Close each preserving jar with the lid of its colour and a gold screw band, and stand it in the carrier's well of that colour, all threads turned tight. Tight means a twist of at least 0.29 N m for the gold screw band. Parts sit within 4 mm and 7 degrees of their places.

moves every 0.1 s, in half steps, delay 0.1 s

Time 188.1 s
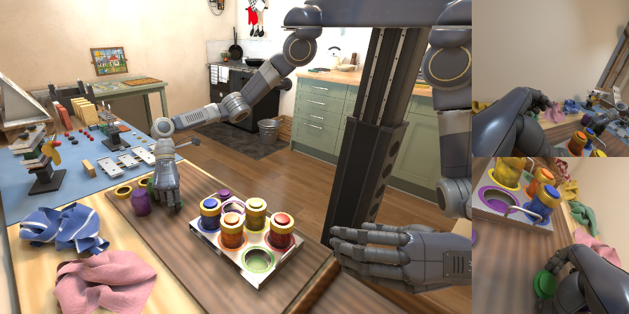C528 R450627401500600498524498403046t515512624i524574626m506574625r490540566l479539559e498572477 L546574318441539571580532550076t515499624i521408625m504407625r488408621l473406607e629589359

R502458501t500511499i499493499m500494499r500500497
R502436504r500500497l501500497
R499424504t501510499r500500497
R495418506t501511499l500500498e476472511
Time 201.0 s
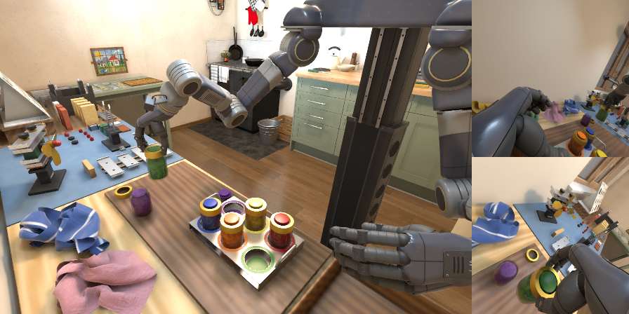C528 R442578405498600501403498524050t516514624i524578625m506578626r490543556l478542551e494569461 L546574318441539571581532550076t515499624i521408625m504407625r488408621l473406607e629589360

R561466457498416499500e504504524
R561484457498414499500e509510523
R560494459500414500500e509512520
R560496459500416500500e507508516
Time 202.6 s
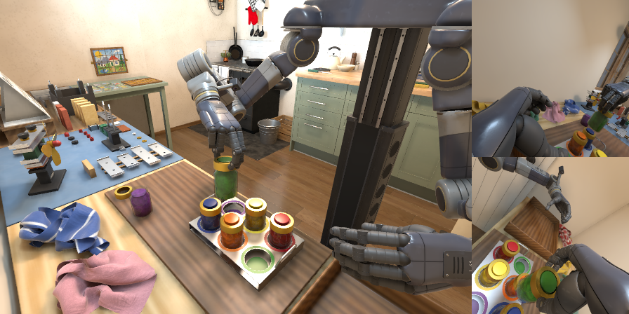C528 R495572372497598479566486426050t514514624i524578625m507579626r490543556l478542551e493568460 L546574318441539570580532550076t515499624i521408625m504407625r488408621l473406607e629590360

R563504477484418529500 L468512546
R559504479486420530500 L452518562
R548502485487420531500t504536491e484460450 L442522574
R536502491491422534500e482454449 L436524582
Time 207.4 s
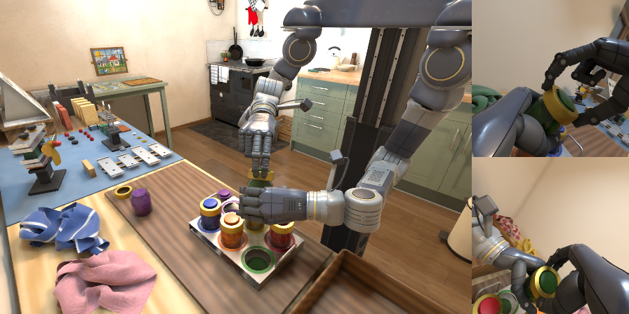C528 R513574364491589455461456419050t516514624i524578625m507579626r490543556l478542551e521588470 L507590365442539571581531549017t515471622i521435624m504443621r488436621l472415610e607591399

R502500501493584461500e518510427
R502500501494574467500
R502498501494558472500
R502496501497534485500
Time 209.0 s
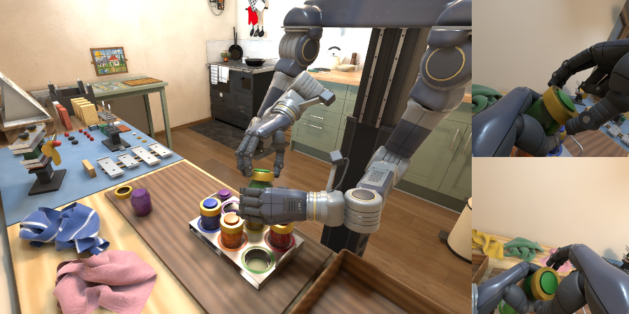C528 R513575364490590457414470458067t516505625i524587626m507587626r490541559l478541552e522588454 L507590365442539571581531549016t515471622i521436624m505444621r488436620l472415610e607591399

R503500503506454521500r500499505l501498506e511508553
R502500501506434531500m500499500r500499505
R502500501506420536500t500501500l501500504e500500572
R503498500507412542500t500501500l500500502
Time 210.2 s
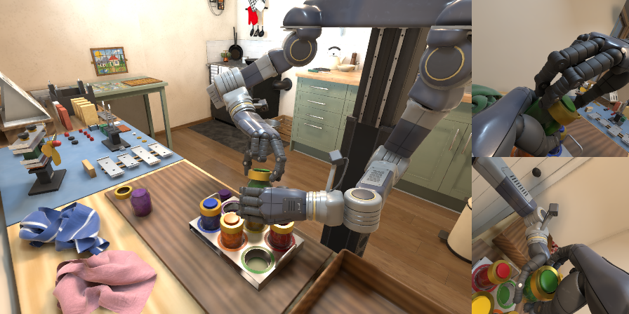C528 R513575364492590457581480444065t515507625i524586626m506587626r490540566l478539559e484554471 L507590365442539571581531549016t515471622i521435624m505444621r488436620l472415610e607591399

R506498499509406543500
R504498498509408543500e477432409
R503498500509408543500
R504498501509408543500
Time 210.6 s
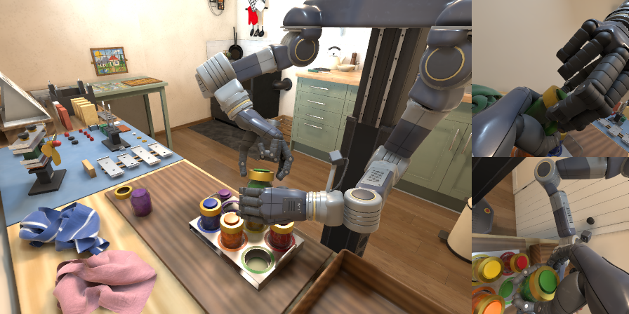C528 R513575363493590458598513512065t515507625i524586626m506587626r490540566l478539559e479540451 L507590365442539571581531549017t515471622i521435624m505444621r488436620l472415610e607591399

R504498501508412540500e506436414
R503498503508420538500
R502498501506436531500t500502500m500499500
R502500501504456521500t500507500i499497500m500496499r500500498l501500499
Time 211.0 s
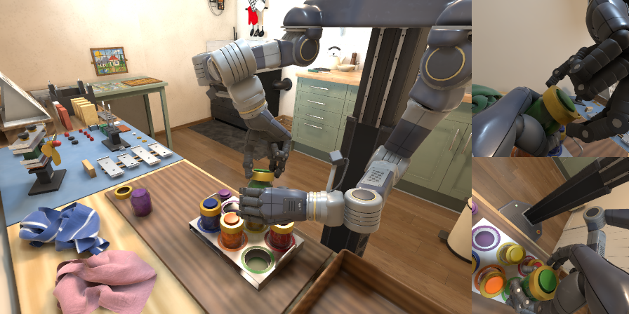C528 R514575363493591459568534565065t515507625i524586626m506587626r490540566l478539559e481529436 L507590364442539571581531549017t515471622i521435624m505444621r488436620l472415610e607591399

R502500504503476513500t500502500i500499500m500499500r500500499l501500500
Rt500507500i500496500m500496500r500500499l500500499
R502498501t500498500i500501500m500501500r500500501l500500501
Ri500501500
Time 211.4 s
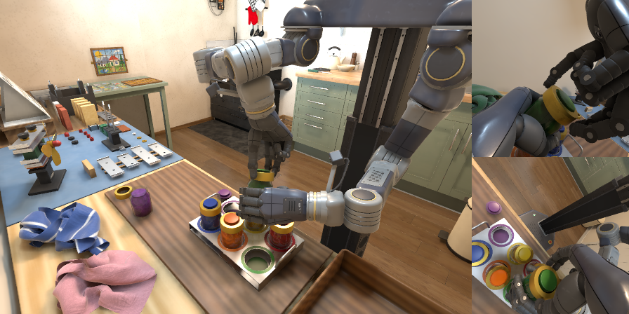C528 R514575364493591459558537572057t515512625i524584626m506583625r490540565l479539559e482527433 L507590365442539571581532549017t515471622i521435624m505444621r488436620l472415610e607591399

Rt500496500
Rt500503500i500498500m500498500
R500500503t500510500i500495500m500494500r500500498l500501498
Rt500507500i500493500m500493500r499500500l500501500
R500500503t500502500i500488500m500488500 Lt504479494m500502498r500504498
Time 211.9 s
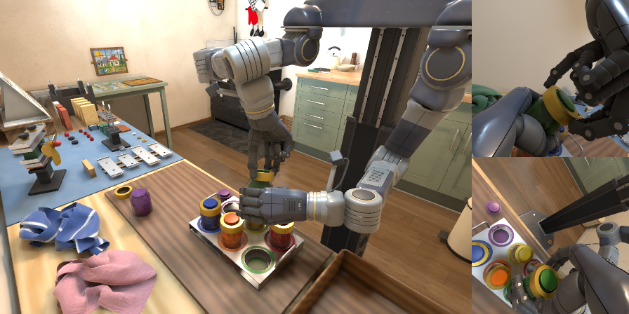C528 R513575364493591459558537572054t515513625i524582626m506581625r490540565l479539559e481527433 L507590365442539571581532549017t515471622i521435624m505444621r488436620l472415610e607591399

Rt500506499i500498499m500497499r500500501l500500501
Rt501521497i499493499m500493498r500501498l500500498
Rt503536492i498489498m500489496r500500497
Rt503536491i498485498m500485496r500500497l501500497
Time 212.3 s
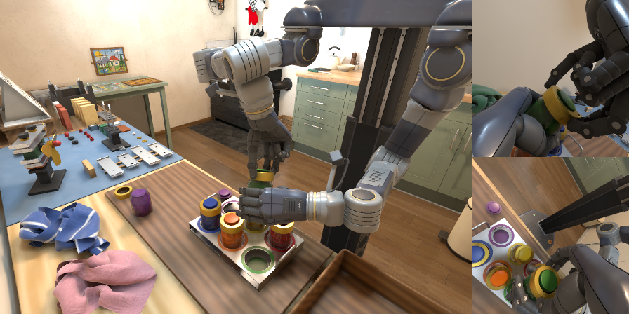C528 R513575364493591459559537572051t515514624i524580625m506580625r490541564l478540558e481528434 L507590365442539571581531549016t516471622i521435624m505445620r488437619l472415610e607591399

R502498501498510496500t503536490i498482497m499483495r500500497l501501498
R502498501497530487500m499482495r500500497l501501498e492510522
R503500503493552476500l501501498
R503500503491570467500r500500497l500500498
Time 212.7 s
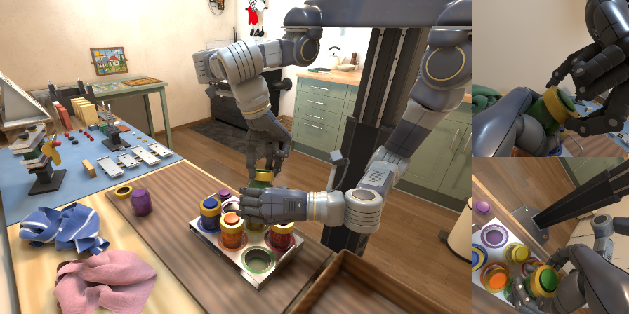C528 R513575363492591459576532556050t515515624i524580625m505580625r490540561l479541555e480531439 L507590364442539571581532549016t515471622i521435624m505445620r488437619l472415610e607591399

R500500503490580461500e491554570
R500500503492584460500r500501497l500500498 Lm500501500
R502498501492586460500e504560583
R503500500492586460500
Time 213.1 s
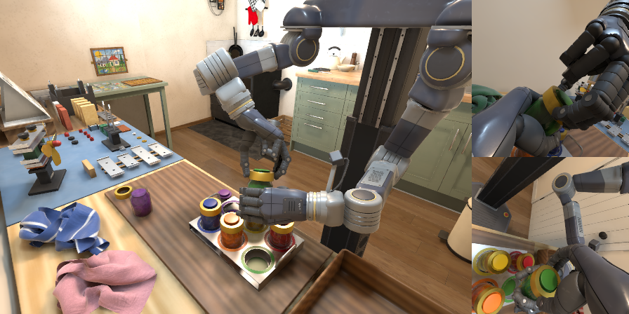C528 R513575364493590458600506496050t515515624i524580625m505580625r490541558l478541553e479543456 L507590365442539571581532549016t515471622i521435624m505445620r488437619l472415610e607591399

R502500501490584461500r500501498l500501498e521558582
R502500501490584461500
R502500501492584460500
R502500501492586460500r500501499
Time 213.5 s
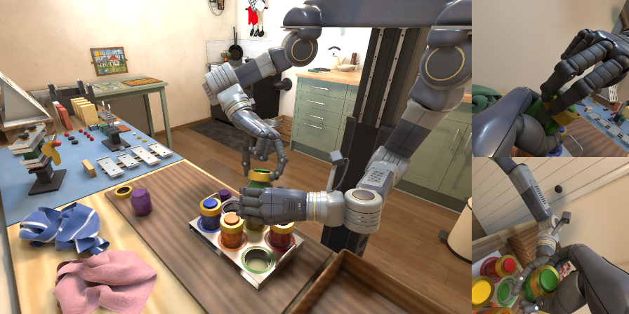C528 R513575364492590457575476438050t515515624i524580625m505580625r490542556l478542551e485556473 L507590365442539571581531549016t516471622i521435624m505445620r488437619l472415610e607591399

R503500500492584460500
R506500499490582461500
R504500498492582462500
R503498500492582462500
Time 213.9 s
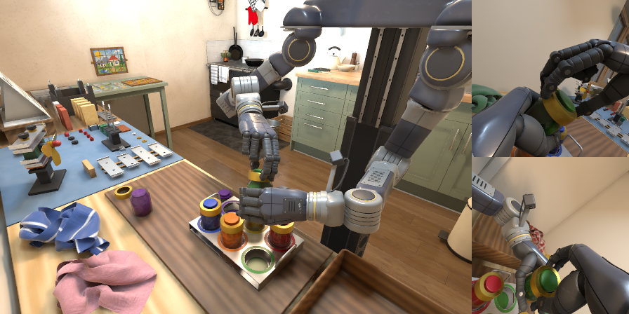C528 R513575364492589456523458412050t514515624i524580625m505579625r490542556l478542551e495568479 L507590365442539571581531549016t516471622i521435624m505445620r488437619l472415610e607591399

R503498500492582462500
R501500498493584461500
R500502500494580464500
R500502503494568469500 Lt502479495
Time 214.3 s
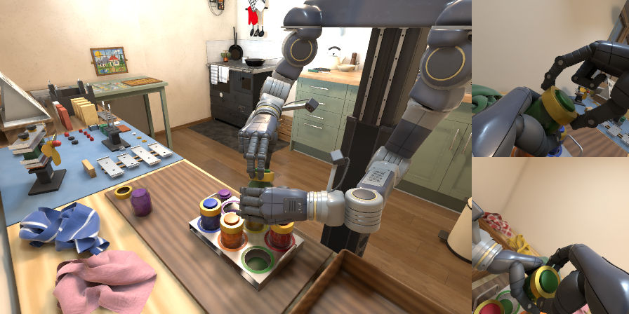C528 R513575364491589456449458425050t514514624i524579625m505579625r490542556l478542551e524589468 L507590364442539571581531549016t516471622i521435624m505445620r488437619l472415610e607591398

R500502503496560473500
R500500500495556475500e474490443
R500500500496546479500
R500498500499524489500t509536490
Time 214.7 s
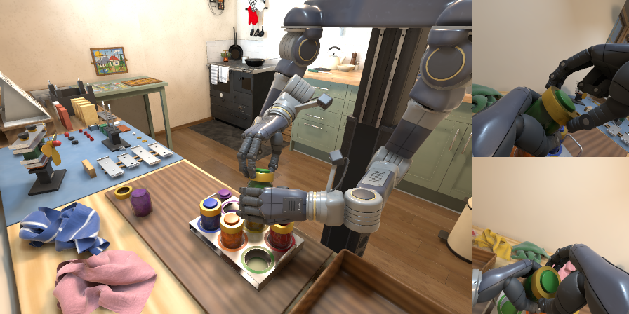C528 R513575364490589456417468454049t509514624i524578625m506579625r490542556l478542551e523589457 L507590365442539572582531549017t516472622i521435624m505445620r488437619l472415610e607591398

R502498501501508498500
Rt514536490
hold
R500500503501508496500
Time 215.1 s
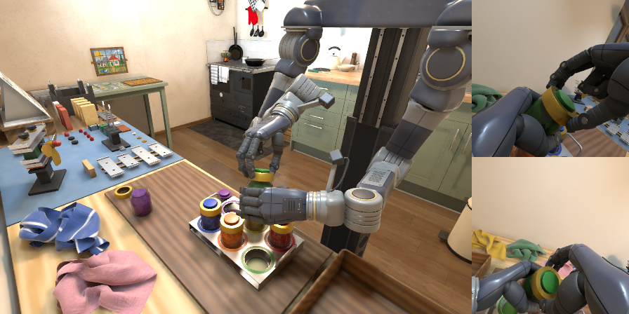C528 R513575364489589456416469456049t510514624i524578625m506579625r490542556l478542551e522588456 L507590365443540572582531548017t516471622i521435624m505445620r488437619l472415610e607591398

R499500502499524489500
R500498500497530485500t513537490i497484497
R502498501498520490500
Rt516537490i496484497
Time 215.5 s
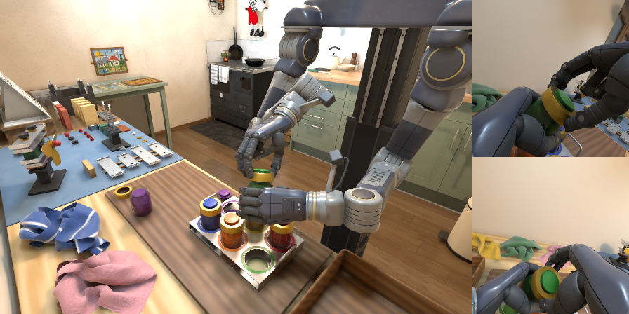C528 R513575364490589456409474469049t509514624i525578625m506579625r490542556l478542551e521587451 L507590365443540572582530548016t516471622i521435624m505445620r488438619l472415610e608592397

hold
hold
R500498503502498501500t517537490 L501496498t501487497i500508498r500501499
R499498502502492504500 L503496497t500498500i500501500r500501500
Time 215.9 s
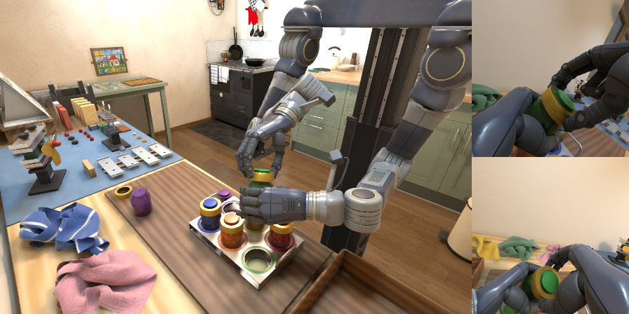C528 R513575364490590457409474469049t511514624i525578625m506579625r490542556l478542551e521587450 L507590365443540572582530548016t516471622i521435624m505445620r488438619l472415610e608592397

R500498503502490504500 Lt500501500i500499500m500499500r500499500l500499500
R500498503502492504500t511538489m500485496 Lt500503500i500498500m500497500r500497501l501500501
R502498501500496503500t504538489m501487496 Lt500503500i500497500m500495501r500495500l500498500
R502498501 Lt500506500i500494500m500489502r500490501l500496499
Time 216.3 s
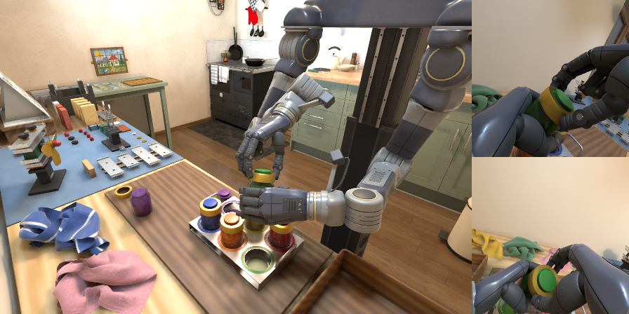C528 R513576364490590457412471461049t524514625i523579625m505576625r490542556l478542551e522588453 L507590364442540571582531549024t515475623i521431624m505443620r488436619l472414610e607591398

Rt498538490m501488497 Lt500517501i500483501m500477504r500487502l499486495
Lt500529500i500472500m500472504r500481503l500486495
Rt496537490i498482497 Lt500519501i500478500m499478503r500484502l500489495
L504498501t500509500i500491500m499486501r500485500l500494497
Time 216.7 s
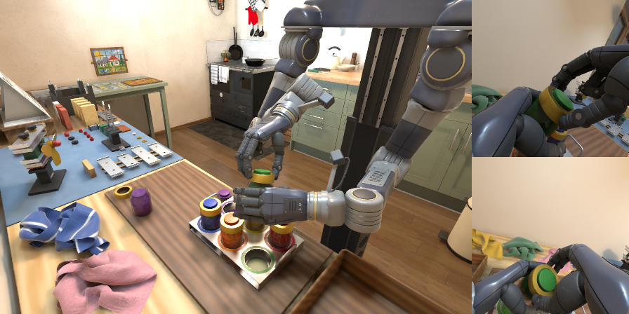C528 R513576364490590457412471461049t522514625i523580625m505577625r490542556l478542551e522588453 L507590364442539571581531549074t515499624i521406625m505415625r488417622l472401605e607591398

L511496493i500501500m499493500r500491499l500498499
Rt498536490m501486496 L519492480i500503501m500496500l500501501
L536486459l501504502
R503496500500498500500 L553480442l501505503
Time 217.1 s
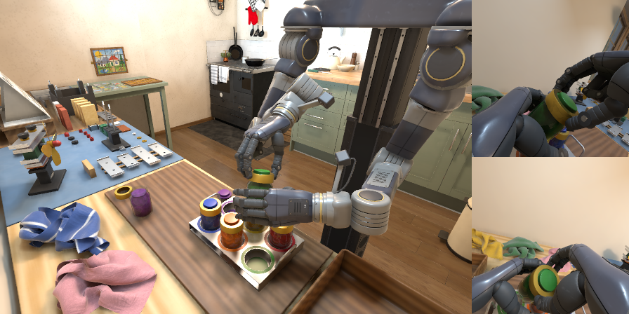C528 R513576364490590457412471462050t519515625i523580625m505578625r490542556l478542551e522588453 L510589361442539571581531549077t515499624i521407625m504408625r488408621l472399604e608592397

R502496494505492504500 L563476430l500505502
R500498487511484506500 L568474424l500504502
R497508475519468508500t500535490m501484495e460478485 L570472421502498501500
R496524461528454510500 L569472422
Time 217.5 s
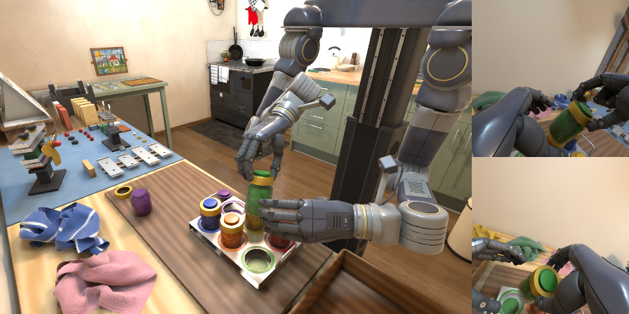C528 R513577360492593464420472447050t517515624i523580625m505578625r490542556l478542551e517585451 L526583342441539571581532550076t515499624i521407626m504408625r488408621l472405607e614594382

R492546452534444509500 L566474422e553494422
R493564448536438506500 L566474422e556488422
R494570451533440504500 L564476428e549484431
R494564457528446500500 L556478438499500502500e538482444
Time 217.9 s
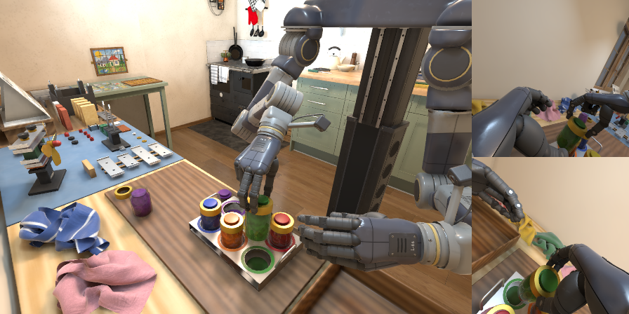C528 R511590350497599488453488413050t515515624i523580625m505579625r490542556l478542551e507578447 L540577325441539571580531550076t515499624i521407626m504408625r488408621l472406608e625592366

R494546469520460498500 L541484456e527486460
R497528482510474498500 L525488476
R499512494504488498500 L511494493
hold
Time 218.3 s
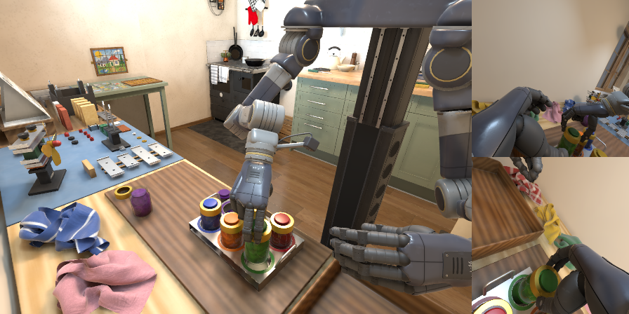C528 R510598345500600499473499404050t515515624i523580625m505579625r490542556l478542551e503574444 L547575318440539570580532550076t515499624i521407626m504408625r488408621l472406608e629589360

hold
hold
hold
Rt500535490i499482497 L500498503
hold
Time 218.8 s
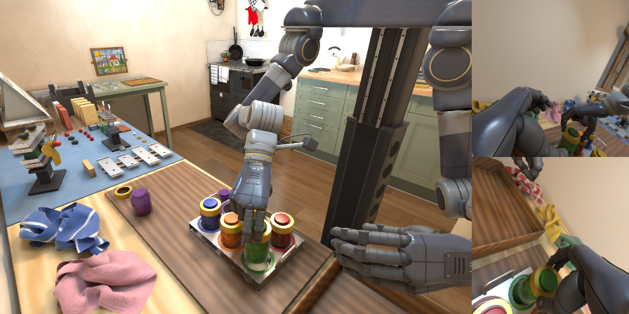C528 R510598345500600499472499404050t515515624i523580625m505579625r490542556l478542551e503574444 L547575318440539570580532550076t515499624i521407626m504408625r488408621l472406608e629589360

R501496506
hold
Rt504535491i497482497
hold
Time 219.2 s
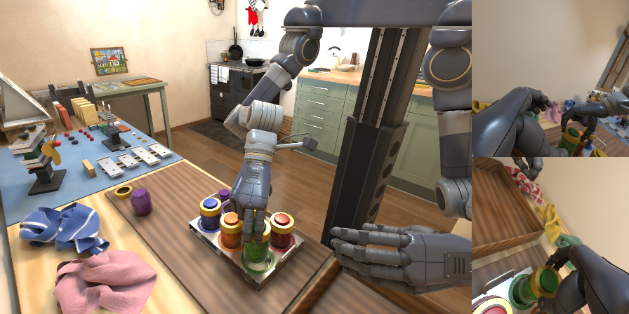C528 R510598345500600499472499404049t512515624i525580625m506579625r490542556l478542551e503574444 L546575318440539570580532550076t515499624i521407626m504408625r488408621l472406608e629589360

L500498503
R503500503
R507504501t505535490
R509510502
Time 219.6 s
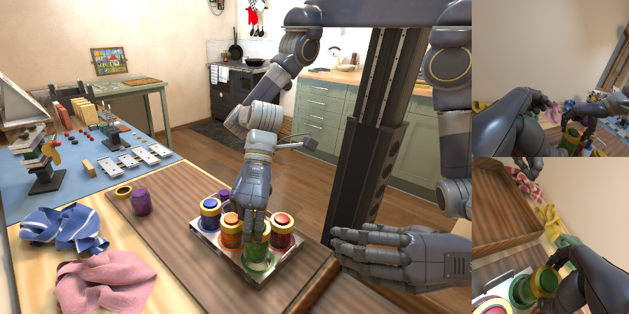C528 R511599345500600499472499404050t512515624i524580625m506579625r490542556l478542551e503575444 L546575318440539570580532550076t515499624i521407626m504408625r488408621l472406608e629589360

R506512502499500502500
R503514503
R502518504
R499520504
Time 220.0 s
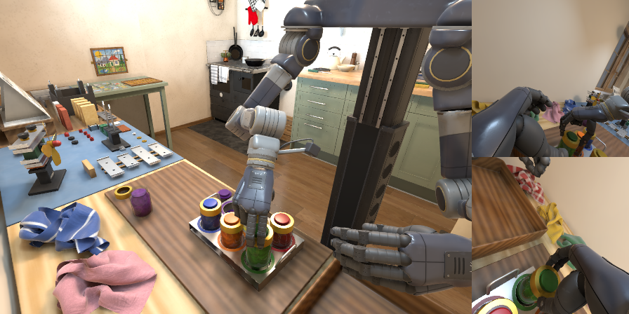C528 R512602345500600498472498404050t514515624i524580625m506579625r490542556l478542551e505576445 L546575318440539570580532550076t515499624i521407626m504408625r488408621l472406608e629589360

R500518503t505535490
R502516501
R500512503
R500506503
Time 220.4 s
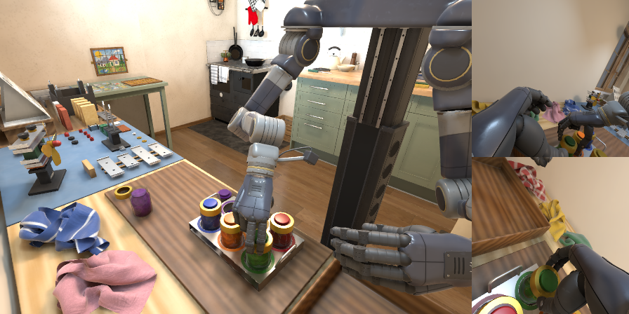C528 R512607345500600498472498404050t515515624i524580625m506579625r490542556l478542551e506578446 L546575318440539570580532550076t515499624i521407626m504408625r488408621l472406608e629589360

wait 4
R503500503
hold
hold
Rt502518497i498490499m501491498
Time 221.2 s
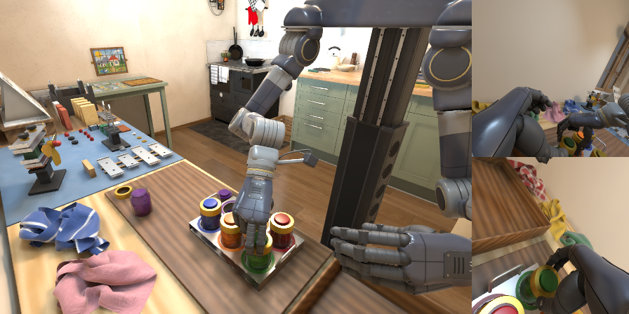C528 R512608345499600498472498404050t515515624i524580625m506579625r490542556l478542551e507578446 L546575318440539570580532550076t515499624i521407626m504408625r488408621l472406608e629589360

Rt500499500i500499500m500499500
R500498503t500499500i500502500m500501500
Rt500498500i500503500m500503500
R500496503t500498500i500504500m500504500
Rt500492500i500508500m500508500r500499502l500499501
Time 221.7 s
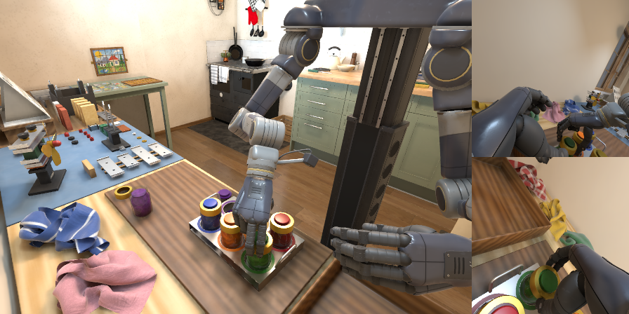C528 R512607345500600498472498404056t515511624i524583625m506582625r490542556l478542551e507578446 L546575318440539570580532550076t515499624i521407626m504408625r488408621l472406608e629589360

R502486501t500493500i500505500r500497503l501497503
R500472503502500501500t500496500i500501500m501503500r500498506l500499504
R499450502t500501500r500499504l500499503
R499434504t500505500i500497500m501496500r500500507l501500506
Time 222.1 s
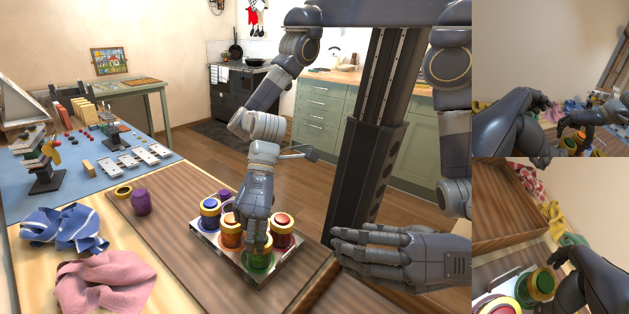C528 R512601345499600499472498404067t515506624i524587626m506587625r490540561l478540555e505576444 L546575318440539570580532550076t515499624i521407626m504408625r488408621l472406608e629589360

R496426517501506498500i499499500m500498500l501499505e475474487
R492422529500514500500t501514499i499494500m500494499r500501502l501500502e475476493
R486426545500522500500t500503500i500498500m500498500r500500501l500500501e482484500
R482436560500528500500t501511499i500493499m500493499r500500499l500500499
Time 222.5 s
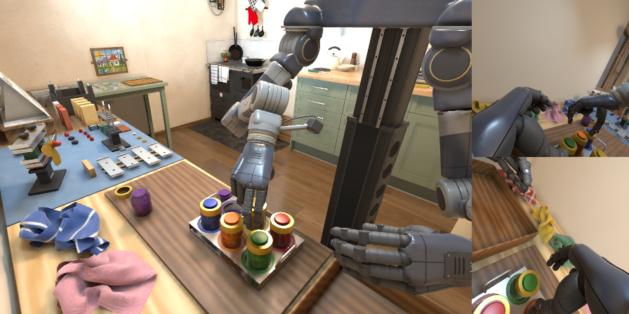C528 R510587350499600499465498406054t515514624i523583626m506583625r490540565l479539559e501572442 L546575318440539570580532550076t515499624i521407626m504408625r488408621l472406608e629589360

R476456573500534500500t500494500i500501500m500501501r500500501l500500501
R474474582500538500500t500495500
R472488591501542498500
R470498597501546498500e513522544
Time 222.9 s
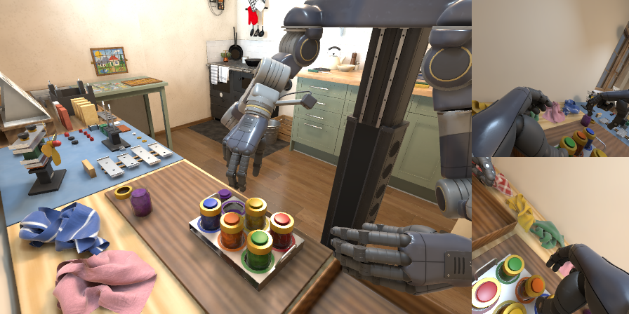C528 R504578368499600498438498421057t515511624i523583626m507583626r490540566l479539559e501575450 L546575318440539570580532550076t515499624i521407626m504408625r488408621l472406608e629589360

R467502600502548501500e516522547
R467500600502548501500e522522546
R469502598503548500500e524522543
R470506597503546500500e505506553
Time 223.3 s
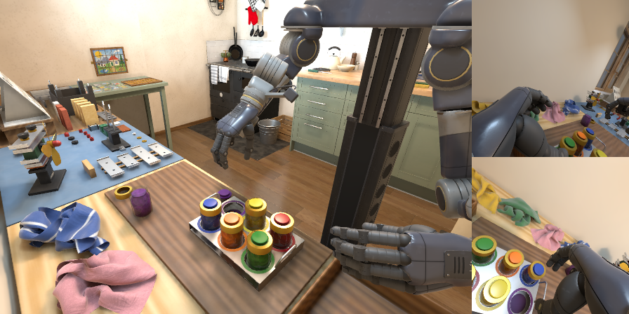C528 R497578390499600499414498449058t515511624i523583626m507583626r490540566l479539559e506580460 L546575318440539570580532550076t515499624i521407626m504408625r488408621l472406608e629589360

R472520591502544501500e497498570
R472534585502540501500e522510575
R476554576501536498500e558528571
R482568563501530498500e580534566
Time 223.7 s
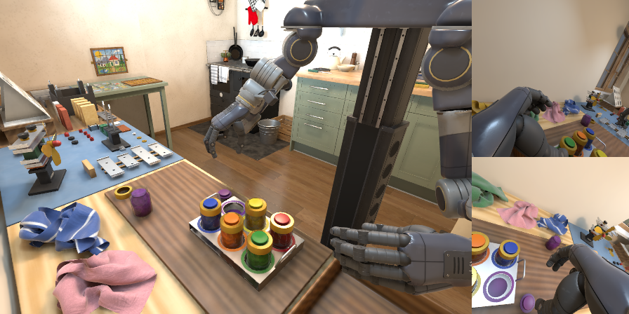C528 R491586408499600500403499477058t515511624i523583626m507583626r490540566l479539559e512583476 L546575318440539570580532550076t515499624i521407626m504408625r488408621l472406608e629589360

R488578547502522501500e586526560
R492584532502514501500e570512557
R496586517e539496553
R499584507500502500500e516488547
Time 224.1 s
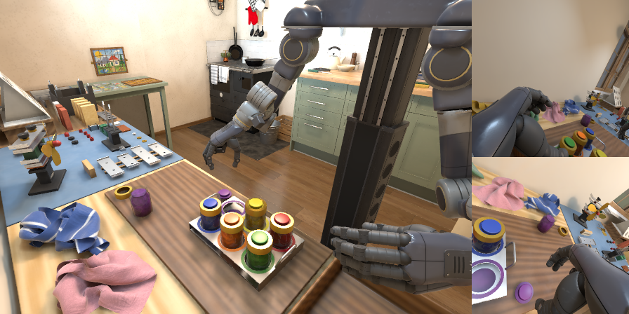C528 R488601415498600500401498489058t515511624i523583626m507583626r490540566l479539559e525586486 L546575318440539570580532550076t515499624i521407626m504408625r488408621l472406608e629589360

R500576503e503486534
R503564503
R503546503
R502528501
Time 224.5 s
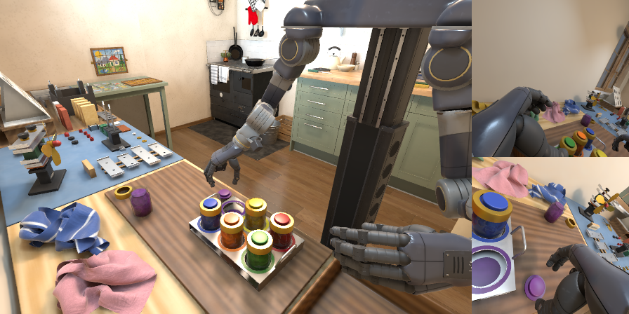C528 R488618416498600500401498489058t515511624i523583626m507583626r490540566l479539559e527583495 L546575318440539570580532550076t515499624i521407626m504408625r488408621l472406608e629589360

R502514501
hold
hold
R500498503
R500500503
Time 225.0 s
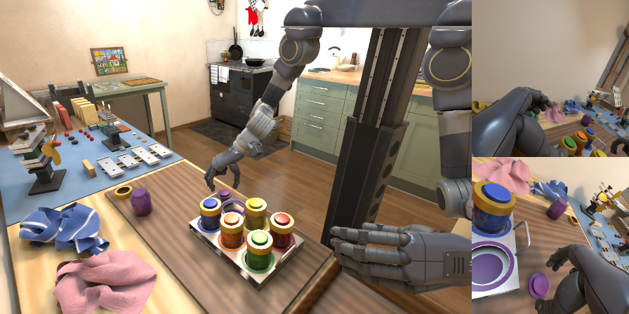C528 R489620416498600500401498489058t515511624i523583626m507583626r490540566l479539559e527583496 L546575318440539570580532550076t515499624i521407626m504408625r488408621l472406608e629589360

R502510501
R500522500
R499526502
R502524501
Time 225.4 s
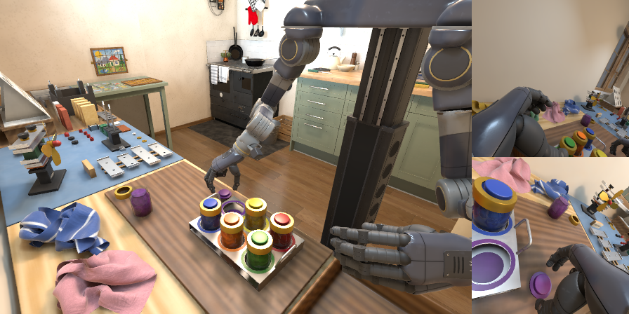C528 R488623416498600500401498489058t515511624i523583626m507583626r490540566l479539559e527582496 L546575318440539570580532550076t515499624i521407626m504408625r488408621l472406608e629589360

R502518501
R502512501t500505500i500496500m500495500
R502506501t500506500i500490500
R502502501i500494500m500495500
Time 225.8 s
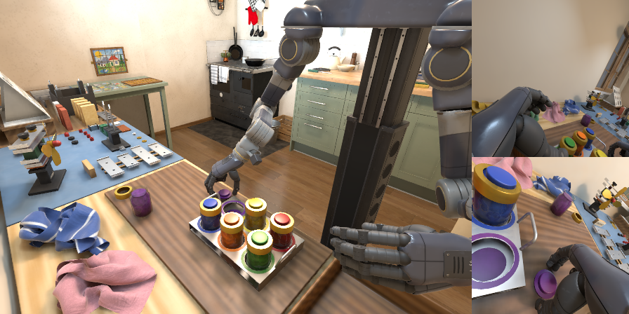C528 R488627415498600500401498489055t515511624i523582626m506581626r490540566l479539559e527582497 L546575318440539570580532550076t515499624i521407626m504408625r488408621l472406608e629589360

Rt500505500i500495500m500494500
Ri500497500
Rt500505500
Rt500502500i500499500
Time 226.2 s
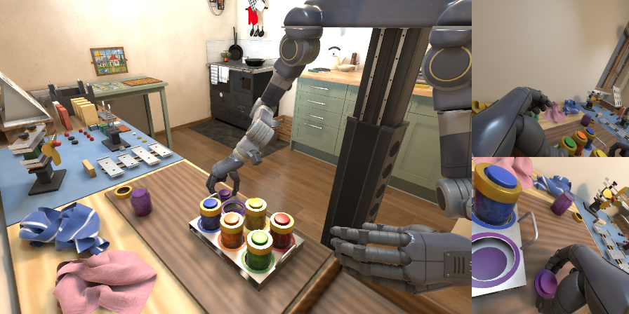C528 R488627415499600500401499489047t515513624i523575626m506575626r490540566l479539559e527582497 L546575318440539570580532550076t515499624i521407626m504408625r488408621l472406608e629589360

Rt501507499i500498499m500497499r500500499l500500499
Rt501512499i500496499m500496498r500500497l500500497
R499494502l501500497
R494480501i500495500m500495499r500500497
